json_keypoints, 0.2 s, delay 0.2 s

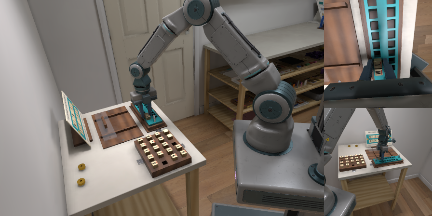R 560 -151 47, 0 0 -100, -80 -60 0, 26. Base. Camera 243 714 615, 23 -83 -51, -97 -22 -8
{"arm": {"points": [559.6, -151.6, 167.3, 577.9, -137.7, 47.3, 541.2, -165.1, 47.3]}, "base": [0.0, 0.0, 0.000]}

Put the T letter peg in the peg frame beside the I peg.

{"arm": {"points": [544.4, -126.6, 206.7, 562.7, -112.7, 86.7, 526.0, -140.1, 86.7]}}
